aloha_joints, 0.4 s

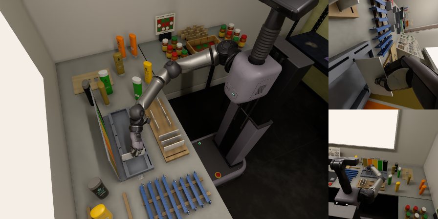R joints 72 21 99 60 -79 -41 -76, 640 38 57, 47 7 -88, -4 100 6, 0, tips 13 35 104, 19 45 105, 6 45 105, -9 35 47. Torso joints 805. Base. Camera 677 472 955, -24 -55 -80, -92 39 1
[1.249, 0.359, 1.723, 1.042, -1.379, -0.708, -1.327, 0.00, 0.013, 0.035, 0.104, 0.019, 0.045, 0.105, 0.006, 0.045, 0.105, -0.009, 0.035, 0.047, 0.805, 0.000, 0.000, 0.000]

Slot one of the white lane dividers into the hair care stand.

[1.240, 0.358, 1.719, 1.040, -1.376, -0.698, -1.339, 0.00, 0.017, 0.067, 0.085, 0.016, 0.028, 0.096, 0.004, 0.027, 0.093, -0.009, 0.036, 0.047, 0.805, 0.000, 0.000, 0.000]
